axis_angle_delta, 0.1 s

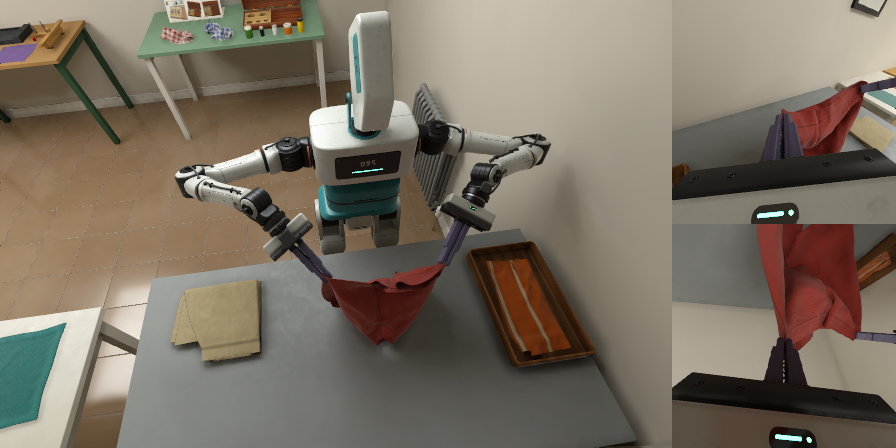R 491 -170 377, 62 58 -52, -45 81 37, 3. L 488 144 376, 71 -57 -41, -49 -82 29, 3. Base. Camera 869 -157 1143, -58 4 -82, 12 99 -4

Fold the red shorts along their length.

right position: 0.0 0.0 0.0; rotation: 0.81 0.01 -0.59 0.1; gripper: 0.0
left position: 0.0 0.0 0.0; gripper: 0.0
base: 0.0 0.0 0.0
